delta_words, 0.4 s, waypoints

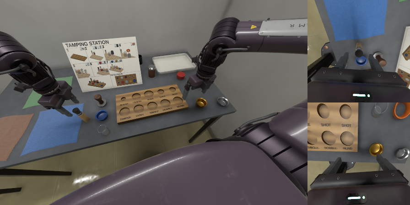R 213 410 349, 0 100 0, 93 0 36, 110. L -383 407 262, 0 100 0, -1 0 100, 63. Base. Camera 544, 0 81 58, 100 0 0

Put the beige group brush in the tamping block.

R right 0 tipaway 0 L left 1 down 31 close 3
